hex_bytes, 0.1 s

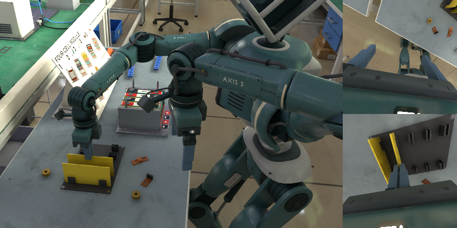R -232 734 824, 0 100 -1, 9 1 100, 2. L 42 494 592, 0 100 0, -18 0 98, 110. Base. Camera 824, 2 57 82, 100 -4 0

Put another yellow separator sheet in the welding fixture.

7FB80372E800800800FFC800800800800800800000800800800
